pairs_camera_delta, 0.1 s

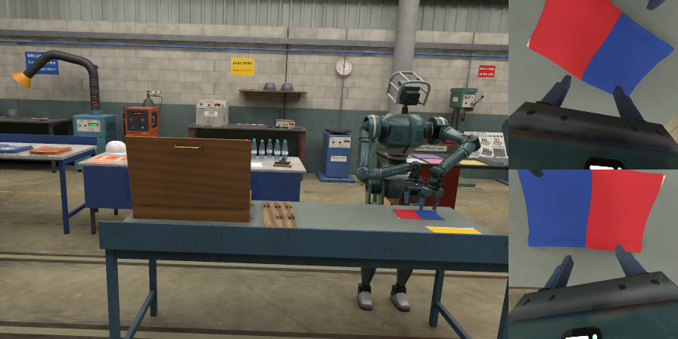R 938 190 2247, -4 99 9, -96 -2 -27, 78. L 970 216 2119, -11 95 29, 96 3 27, 78. Base. Camera 663, 3 -98 -20

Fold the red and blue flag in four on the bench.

R: position x=+9 y=+6 z=-8 rotation rx=-0.7 ry=+8.1 rz=+0.3 | L: position x=-10 y=+4 z=+1 rotation rx=+0.4 ry=+8.1 rz=+0.3 | base forward=+0 left=+0 turn_left=+0.0
